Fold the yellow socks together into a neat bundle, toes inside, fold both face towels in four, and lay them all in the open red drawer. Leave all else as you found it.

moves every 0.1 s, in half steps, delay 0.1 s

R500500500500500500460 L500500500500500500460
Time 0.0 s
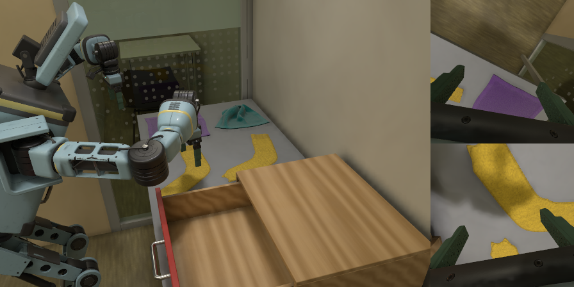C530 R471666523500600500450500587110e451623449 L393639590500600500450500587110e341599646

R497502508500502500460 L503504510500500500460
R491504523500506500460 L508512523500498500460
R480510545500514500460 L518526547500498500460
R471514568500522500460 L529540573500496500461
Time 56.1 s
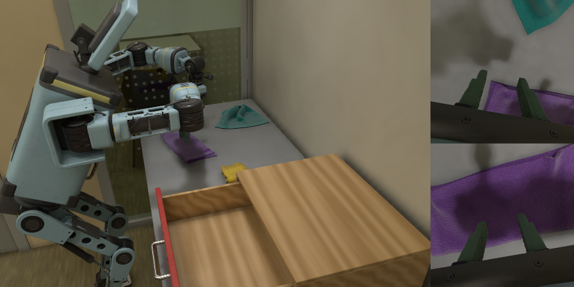C530 R459685593500600500549500413046e473622517 L472671636500600499548500412046e404612673

hold
hold
hold
R500510503
R503530507
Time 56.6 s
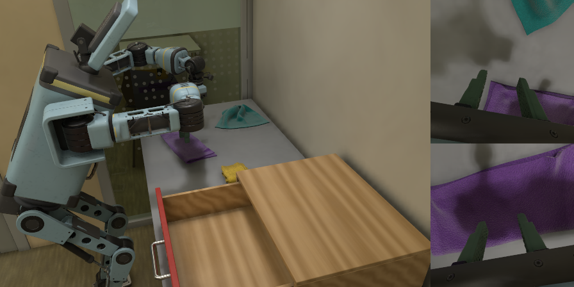C530 R459686593500600500549500413046e473622518 L473671636500600500548500412046e404612673

R504540508500498500500
R504536505
R500526503
R499516502
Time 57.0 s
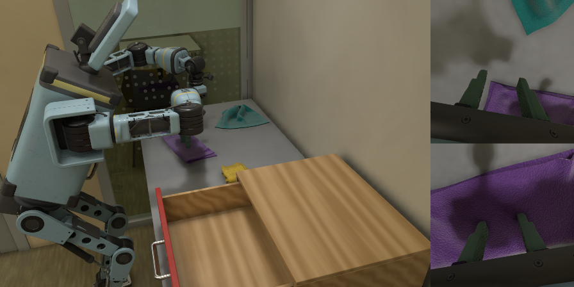C530 R459694594500600500550500413046e473627519 L473671636500600500548500412046e404612673

R500510500
hold
R500506500
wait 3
R501506498500500500490
R501506498500500500490
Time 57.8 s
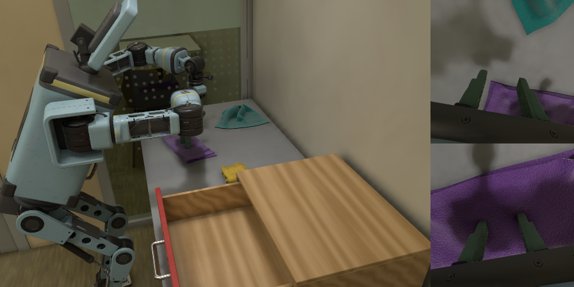C530 R459694594500600500550500413046e473627519 L472671636500600500548500412046e404612673

R502506497500500500490
R504508495500500500490
R504508495500500500490
R501506496500500500490
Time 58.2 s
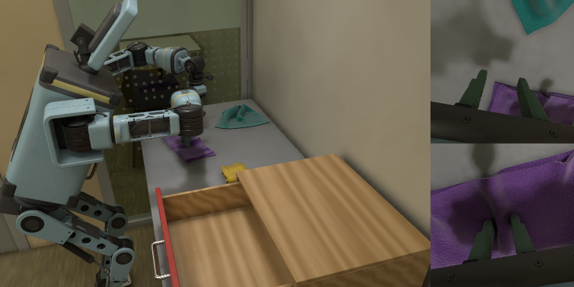C530 R460694594500600500550500413027e473627518 L472671636500600500548500412046e404612673

R502506494500500500490
R502506494499500502491
R501506496499500502491
R501504498500500500494
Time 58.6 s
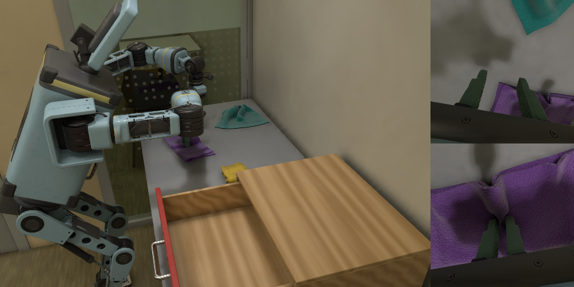C530 R460694593500600501550501413012e473627517 L472671636500600500548500412046e404612673

R501504498498500499494
R501504498497500500495
R500504497499500502495
R500504497500500500495
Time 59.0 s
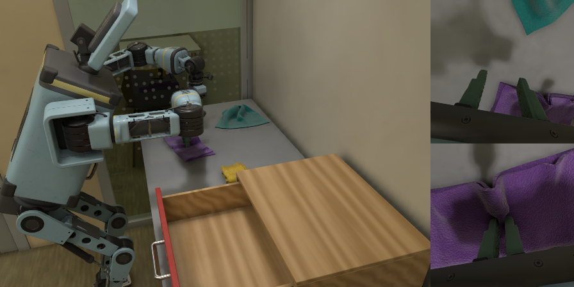C530 R460694593500600500550500413010e473627518 L472671636500600500548500412046e404612673

hold
R501502498
R501486496
R499464492
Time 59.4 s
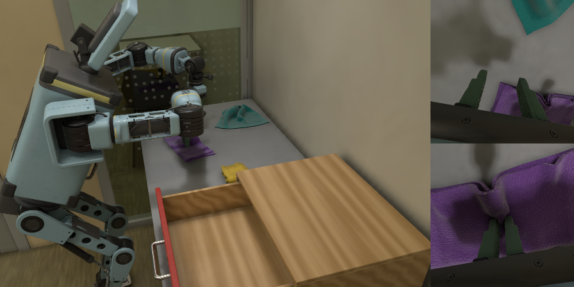C530 R460692593500600500550500413010e473626517 L472671636500600500548500412046e404612673

R498434486
R498414476500502500500e508448476
R495410459499508502500
R492418440497514500500
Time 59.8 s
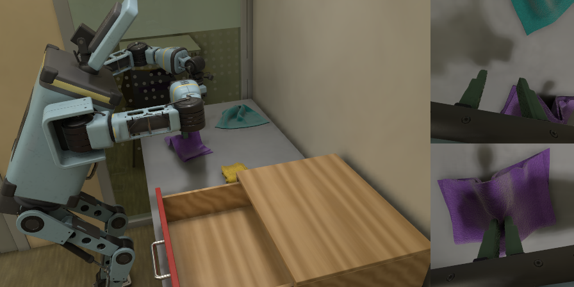C530 R459676587500600500548500412010e475617511 L472671636500600499548500412046e404612673

R490430421497518500500
R490440409499522502500
R489448403499524502500e504468409
R489452410500522500500e497470416
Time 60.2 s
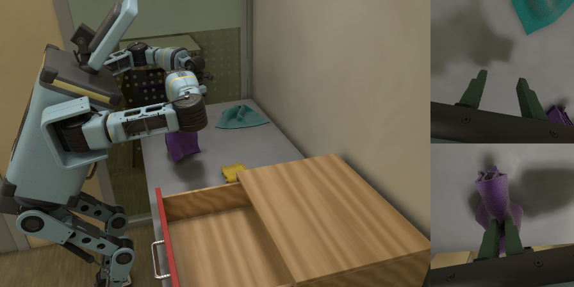C530 R457662568500600500534500406010e477609494 L473671636500600499548500412046e404612673

R491464434500516500500e494476436
R496478458499510502500
R498490479497506500500
hold
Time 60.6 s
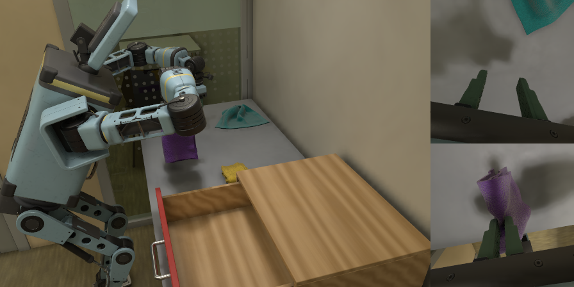C530 R456656558500600500525500403010e476606483 L472671636500600500548500412046e404612673

hold
hold
hold
hold
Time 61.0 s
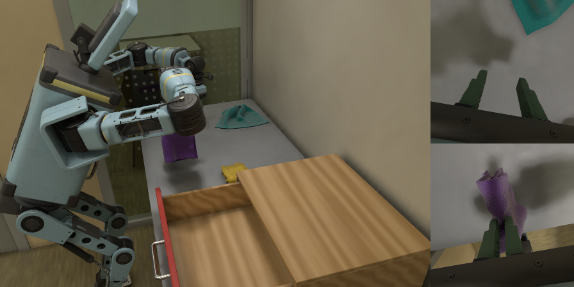C530 R456656558501600499525499403010e476605484 L473671636500600500548500412046e404612673

R500500500
hold
hold
hold
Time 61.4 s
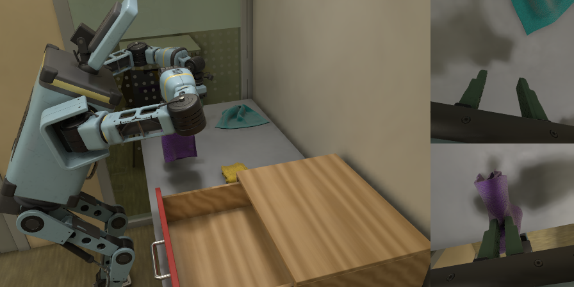C530 R456656558501600499525499403010e476606484 L473671636500600500548500412046e404612673

hold
hold
hold
R503510492503500502500
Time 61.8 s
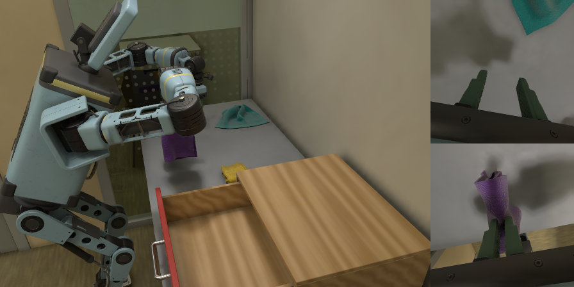C530 R456656558500600499525499403010e476606484 L473671636500600500548500412046e404612673

R506520482506500502500
R509534467510500503500 L500500500
R511544454514500505500
R516544440518502506500
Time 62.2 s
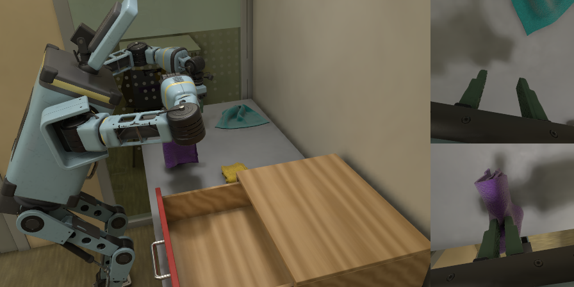C530 R457663551498600507526507404010e474612472 L472671636500600499548500412046e404612673

R517538433519502504500
R516536430518500506500
R518536431518500506500
R519538432516500505500
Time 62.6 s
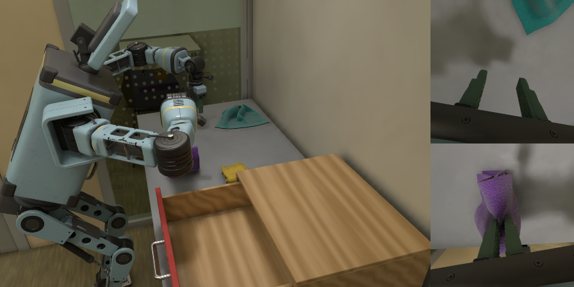C530 R461672536494598521524522406010e464621447 L472671636500600499548500412046e404612673

R518542431513500502500
R517544433510500503500
R517546436510500503500
R517546439509500501500
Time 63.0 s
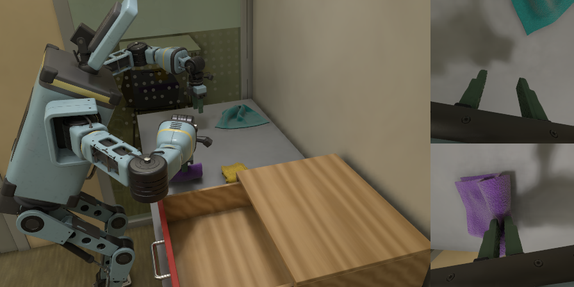C530 R465680523492595529524530408009e454624434 L472671636500600499548500412046e404612673

R515542442506500502500
R513538448504500501500
R512532457
R508522469
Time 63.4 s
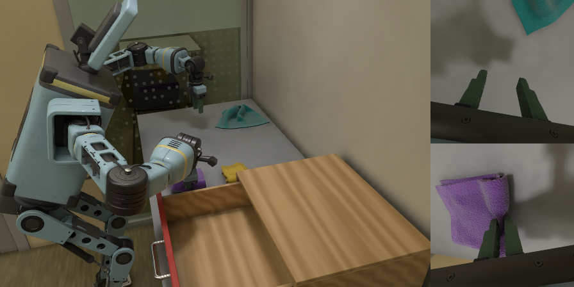C530 R468690510491594533524535409009e440625423 L472671636500600500548500412046e404612673

R506514482
hold
hold
hold
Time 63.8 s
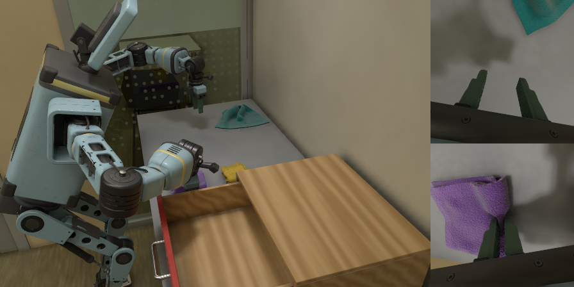C530 R469692508491594534524535409009e439625422 L472671636500600500548500412046e404612673

R501502498500500500540 L500500500500500500490
R501502498500500500540
R500500500499500502536
hold
